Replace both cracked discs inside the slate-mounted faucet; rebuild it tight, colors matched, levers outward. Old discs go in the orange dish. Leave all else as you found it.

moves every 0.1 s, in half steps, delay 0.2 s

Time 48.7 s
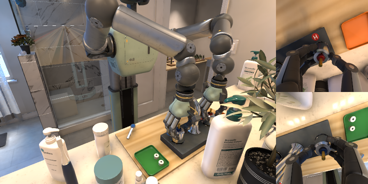C525 R542595367498600499414498449041t500472645i523521645m500531647r477522646e476487377 L586593394498600500596502528041t500527645i523478646m500468647r477478646e609498461

R495498504498392499500t500511497 L495498504500392500500t500491498e498500499
R493498503498392499500t500510497 L493500503498394499500t500492498e499504497
R494498501500400500500 L494500501498400499500e496500495
R494500501500438500500t500509498i500499500 L494500501500436500500r500500499
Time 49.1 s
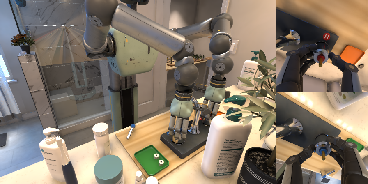C525 R542595368500600498479498402041t500473645i523521646m500532647r477523646e476484378 L586593394499600498547502588041t500527645i523478646m500468647r477478646e610498461

R494500501500478500500
R497498501 L497500501
Rt500508498m500489498
L497498501500500500500t500490497r500501500
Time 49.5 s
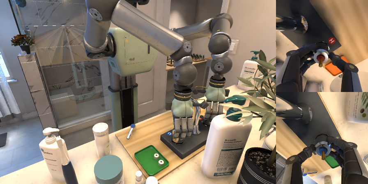C525 R541595368500600498507498400041t500472645i523521646m500532647r477523646e476482380 L586593395499600498520502598041t500527645i523478646m500468647r477478645e610497461

hold
Lm500511498
hold
L497498501
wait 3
Rm500490498r500499499 Lt500491498m500510498
Rt500504499m500495499r500499500 Lt500496499i500501500m500505499
R497500501500502500500t500499500i500501500m500500501r500500501 L497500501500502500500t500501500i500499500m500500501r500499500
Rm500501500r500501500 Lm500499500
R496500502500502500500 L497500501501504498500i500499500
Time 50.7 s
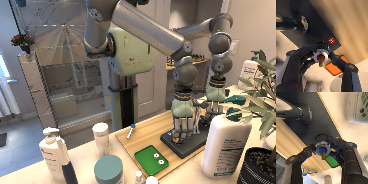C525 R541595368500600498506498400042t500472645i523521646m500532647r477523646e476483379 L586593394499600498520502598042t500528645i523477646m500468647r477478645e610497461

R497500501500510500500t500499500i500502500m500501500r500502500 L497500501501512498500t500501500i500498500m500499500r500498500
R497498501500526500500t500498500i500502500m500502500r500502500 L497498501500526500500i500498500m500498500r500498500
R499498502500560500500t500494500i500507500m500505500r500506500 L499498502499558502500t500505500i500494500m500495500r500494500
R499498502500592500500t500493500i500510500m500504499r500508500 L502498501499590502500t500507500i500492501r500492501e489482495
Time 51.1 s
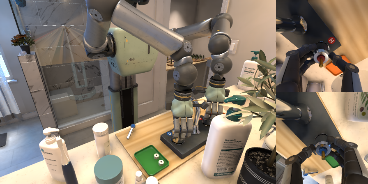C525 R541595367500600498499498400046t500470645i523523646m500533648r477524646e476483379 L585593394499600499527501596045t500530645i523476646m500467647r477476645e609497461

R502498501500604500500t500495500m500502499r500507500 L500498500500604500500m500498500r500493501
R500498500500608500500t500498500m500499499 L500498500500608500500t500503500i500495500m500501499r500495501
R500500500500608500500m500498500 L499500502500608500500m500502500e481476493
R499500502500608500500m500497500 L500498500500608500500t500499500m500503500
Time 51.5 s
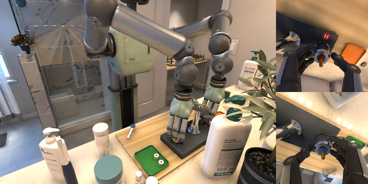C525 R542595367499600499437498422055t500465645i523532646m500537647r477532646e475489376 L585593394499600499581502559055t500535645i523469647m500463647r477469646e607493460

R499498502500608500500 L500496500500608500500r500499500
R497498501500608500500 L497498501501608503500e489496491
R498498499500610500500 L497498501501610503500e497506493
R500498500500608500500e498522492 L499500502500608500500
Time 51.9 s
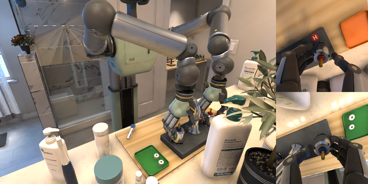C525 R542595367498600500400498493052t500464645i523533646m500534647r477533646e474495373 L586593394499600500598501481052t500535645i523467646m500466647r477467646e604488459

R499498502500608500500e501506498 L499498502500608500500e492502490
R496498502500608500500 L497498501500608500500
R497498501500608500500e498504499 L496500502500608500500e497508493
R497500501500608500500e500500500 L496498502500608500500
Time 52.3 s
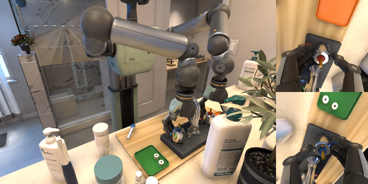C525 R541595367499600501427498568052t500464645i523533646m500534647r477533646e472498371 L585593394499600502553502415051t500535645i523467646m500466647r477467646e602488458

R499498502500610500500e498504499 L498498503502610501500e497504493
R498498503500608500500e498502499 L499496502499610502500
R496498502500606500500 L498500503499606502500e501506498
R496498502500608500500e498502499 L498498503500606500500
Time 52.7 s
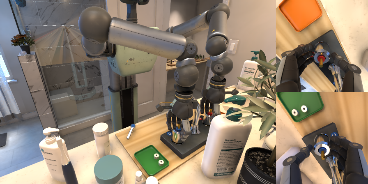C525 R541595367500600502500498600052t500464645i523533646m500534647r477533646e471498371 L585593394501600502474502403051t500535645i523467646m500466647r477467646e602487458

R496500502500608500500 L498500503502608501500e501504498
R498498503500608500500e502498501 L498498503500610500500e506510499
R498498503501608498500e500502500 L500498504500608500500e503506499
R500498504500608500500e502500501 L500498504502608501500
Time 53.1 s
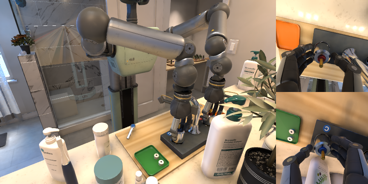C525 R541595367501600501573499569052t500464645i523533646m500534647r477533646e470498370 L585593394501600501412502453051t500535645i523467646m500466647r477467646e602488458

R498498503502608501500e504502500 L498498503501608503500
R498498503500602500500 L498498503499602502500
R498498503500564500500 L501498503500562500500
L499498502500522500500
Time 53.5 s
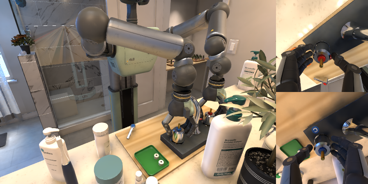C525 R541595367501600500600499495052t500464645i523533646m500534647r477533646e470499370 L585593394501600499405501531051t500535645i523467646m500466647r477467646e601484459

hold
hold
Rt500502500i500499501m500498500r500499501 L501498503500498500500t500498500i500501500m500502500r500502500
Rt500505500i500496501m500495500r500496501 Lt500495500i500505500m500505500r500505500
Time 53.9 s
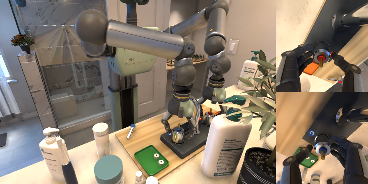C525 R541595367501600500597499477052t500464645i523533646m500534647r477533646e470500370 L585593394501600499413502548051t500535645i523467646m500466647r477467646e600483459

Rm500495500 L499500502500498500500m500505500
R499500502500496500500t500505500i500495500m500499500r500495500 L499500502500496500500t500495500i500505500m500506500r500505500
R497500501500488500500t500505500i500494500m500501500r500494500 L496498502500488500500t500495500i500505500m500501500r500505500
R497498501500474500500t500505500m500501500 L496498502500474500500t500499500i500501500r500501500
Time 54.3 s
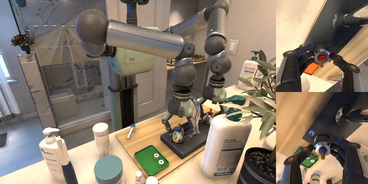C525 R541595367501600500597499478045t500469645i523529647m500532647r477529647e470500370 L585593394501600499412501547044t500531645i523471646m500470647r477472647e600483459

R499498502498442499500t500509498i500496499m500493499r500495499e506484506 L499498502498442499500t500490497i500504499m500507498r500504499
R499498502498410499500t500518494i500492497m500486497r500492497 L500498500498410499500t500481494i500508498m500514497r500508498
R500498500500394500500t500521492i500491497m500485497r500491497 L500498500500394500500t500476491i500511497m500517496r500511497
R502498501500392500500t500517494i500494498r500494498e513476513 L500498500501392498500t500479493i500507498m500516496r500507498
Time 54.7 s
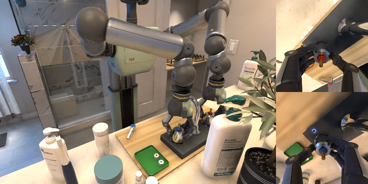C525 R540595367502600500598498520042t500473645i523523646m500533647r477523646e470497371 L585593394501600499400501506041t500528644i523476645m500469647r477477646e602486459

R503496502500392500500t500517495i500495499m500483497r500493498 L502498501501392498500i500506499m500519496r500506499
R502496504500394500500t500515496i500497500m500484497 L502498501498394499500t500482494i500504499m500518496r500505499
R502498504500390500500t500514496m500485497r500494499 L502498501498390499500t500484495m500517496r500504499
R502498504498390499500t500514496i500498500m500486497r500495499e520474517 L502498501498392499500t500485496i500503499m500516496r500503499
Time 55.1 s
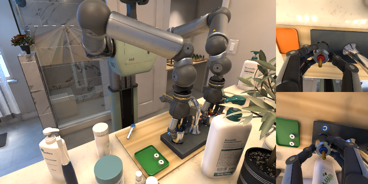C525 R541595366501600502553498585041t500473645i523521645m500532647r477522646e472492373 L585593393501600501427502432040t500527644i523479645m500469647r477479645e605492458

R501498506498390499500t500513496m500487497r500497499e517482514 L502498504501392498500t500486497i500502500m500516497e505520496
R501498506499392502500t500512497i500499500m500488498e516494508 L502498504500392500500m500515497r500502500e498504496
R501498506500392500500t500512497e511506502 L501498503500392500500t500486497
R500498507500392500500i500501500m500489498r500498500 L501498506501390498500t500488497i500502500m500514497e501506498
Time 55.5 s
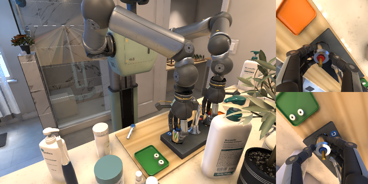C525 R541595366500600502474498597042t500472645i523521646m500532647r477522646e475488376 L585593393500600502499502400041t500528645i523478645m500469647r477479645e607496458

R498498506500390500500t500512497e510502504 L501498506501390498500t500489497i500501500m500511498r500502500e499504497
R498498506498392499500e507506500 L500498504499394497500t500490497r500501500e503506499
R498498506498392499500t500511497e506506499 L498498506498394499500t500491498m500510498e502504501
R497498508499392502500e507506500 L498500506500392500500t500492498i500500499m500511498
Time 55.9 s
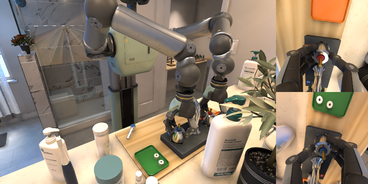C525 R542595366499600501412498547042t500472645i523521646m500532647r477522646e476487377 L586593393499600501573502432041t500528645i523478646m500469647r477479646e608497459

R496498507499392502500e508502503 L498498506500392500500m500512498r500500499e500504500
R497498505500392500500e503500502 L498498506501392498500t500492498
R496498507500394500500e502500501 L497498505501392498500e501504498
R495498504500392500500e499504497 L497500505500392500500t500491497i500501500m500513497r500501500e500502500
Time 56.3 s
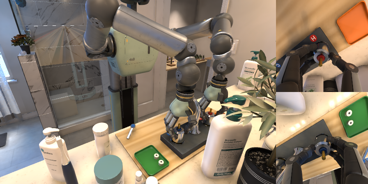C525 R542595367498600499405498468042t500472645i523522646m500532647r477522646e476487377 L586593394498600500600502506042t500528645i523478645m500469647r477478645e609498460

R495498504500390500500 L497498505498392499500t500489497r500502500e501506498
R495498504500392500500 L495498504499392497500e498502496
R495498504500394500500 L496498502500392500500i500502500m500514497e498502496
R496498502500398500500 L496498502500398500500e494498494
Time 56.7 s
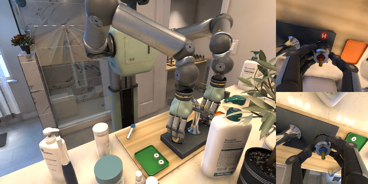C525 R542595368499600499458498409042t500472645i523522646m500532647r477522646e476484378 L586593394499600499564502577041t500528645i523478645m500469647r477479645e610497461

R497494501498436499500 L497494501500436500500
R497488501 L499490502
R497490501500498500500 L499490502
hold
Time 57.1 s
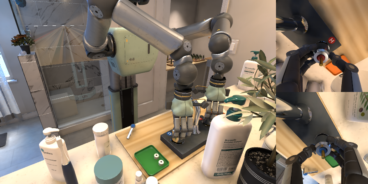C525 R541594368500600498506498400042t500472645i523522646m500532647r477522646e477480381 L586592394499600499520502598041t500528645i523478646m500469647r477479646e610497461

Lt500490498i500501500m500513497r500501500
hold
Lt500491498
hold
L497498501
Lm500512497
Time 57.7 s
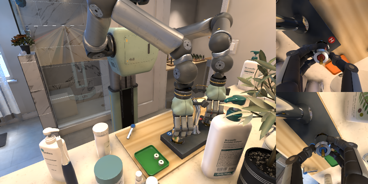C525 R541593367500600498506498400042t500472645i523522646m500532647r477522646e477480381 L585592394499600499521502598041t500528645i523478646m500469647r477479646e610497461

Lt500492498
L497498501r500500499
Li500500499
hold
R499474502 L497478501t500490498r500501501e491482499
R499434502 L497440501t500489497i500501500m500513497r500501500e482452505
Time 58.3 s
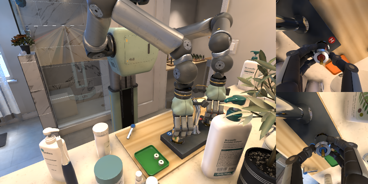C525 R541593367500600498506498400042t500472645i523522646m500532647r477522646e477480381 L585592394499600499521502598041t500528645i523478645m500469647r477478645e610497461

R495406504501504498500 L497410505499502497500t500488497i500502500r500502500e477434514
R489402510500512500500 L496402510499508497500
R482426517500530500500 L494424517500524500500
R475466524500556500500 L491460530502546501500
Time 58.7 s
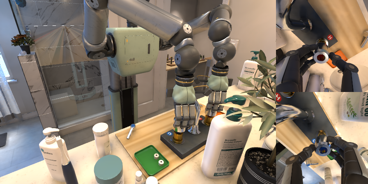C525 R540576368500600498501498400042t500472645i523522646m500532647r477522646e472471385 L585575395500600498524502597041t500528645i523478645m500469647r477479645e606484465

R469494530503578499500 L486488541503566499500t500490497i500501500
R461506535503590499500 L483502549503580499500
R457512537503594499500 L482510555502586501500
R455520540500598500500 L480518558502592501500
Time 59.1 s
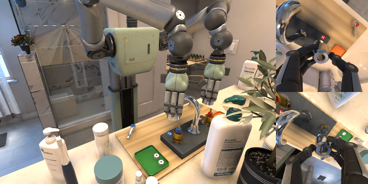C525 R534572374500600499451499413042t500472645i523522646m500532647r477522646e463472382 L582571403500600499564501577041t500528645i523478645m500469647r477479645e607480471

R457528541502598501500 L480528558502592501500e512496522
R461536539502598501500 L481538556502590501500e511500516
R459544538502598501500 L481544556502590501500e513506513
R459544538502596501500 L482544555502588501500e513506513
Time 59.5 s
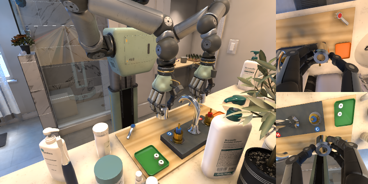C525 R525579383500600500405500470042t500472645i523522646m500532647r477522646e456478376 L578577415499600500598500517041t500528645i523478645m500469647r477479645e611479477

R459542538502598501500 L480542554501590503500e511506512
R458540540500596500500 L479542555501590503500e510512506
R459540538500592500500 L482542555501584503500e510512504
R463542536502588501500 L483542549501578503500
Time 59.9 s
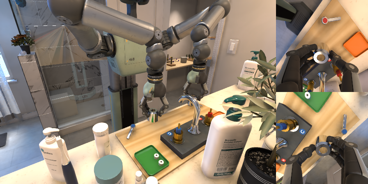C525 R516588391499600501409499541042t500472645i523522646m500532647r477522646e451486372 L574587427499600501587501451041t500528645i523478645m500469647r477479645e613481479

R469548530501574503500 L487548539500564500500
R480556520501550503500e509534487 L491554525500540500500
R488552511502528501500e513530491 L494548513502520501500e512540481
R495534504500510500500 L498532506
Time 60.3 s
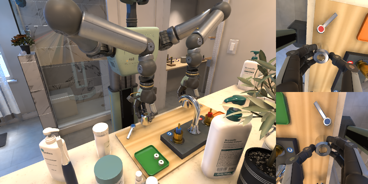C525 R510599397499600501443498582042t500472645i523522646m500532647r477522646e451494369 L571598435499600501556502417041t500528645i523478645m500469647r477479645e615485477

R499516502 L498514503
L498504503498500499500
hold
hold
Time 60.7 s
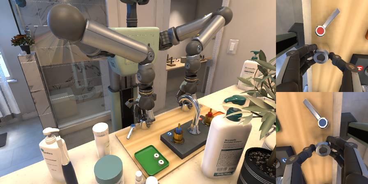C525 R509604397499600501446498584042t500472645i523522646m500532647r477522646e452496368 L571603435499600502554502416041t500528645i523478645m500469647r477479645e616489476

hold
R500498500 L500498500
hold
R499500502
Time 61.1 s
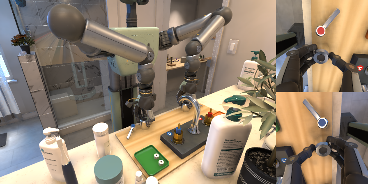C525 R509604397499600502446498584042t500472645i523522646m500532647r477522646e452496368 L571602435500600502553502415041t500528645i523478645m500469647r477479645e616489476

hold
R499498502
L499498502
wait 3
R498502503t500505499i500499500m500494499r500499500 L499500502t500495499m500507499r500501500
R496504502500502500500t500499500i500499500m500499500r500499500 L497502501500502500500t500499500i500501500m500501500r500501500
Ri500501500m500501500r500501500 Lt500501500i500499500m500499500r500499500
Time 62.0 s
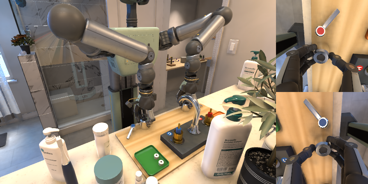C525 R510604397499600502446498584042t500472645i523522646m500532647r477522646e452496368 L571602435500600502554502416041t500528645i523478645m500469647r477479646e616489476

R496504502500502500500
Rt500499500i500502500m500501500r500502500 L499502502500502500500t500501500i500498500m500499500r500498500
R499500502500502500500i500502500m500501500r500502500 Lt500501500i500498500m500499500r500498500
Rt500495500i500507500m500505500r500506500 Lt500505500i500494500m500495500r500494500
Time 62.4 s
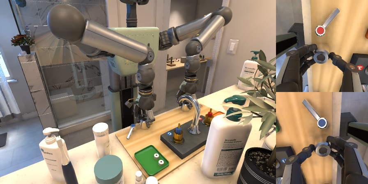C525 R509604397499600502447498585045t500471645i523523646m500534647r477523646e452497368 L571603435499600502553502415045t500529645i523477645m500467647r477478646e616489476

Rt500493500i500509501m500505500r500510500 Lt500507500i500492501r500491501
Rt500495500i500508501r500508500 Lt500505500i500493501m500497500r500492501
Rm500501500 Li500495501m500500499
R499494502t500498500i500503500r500503500 L499492502i500497500r500496500
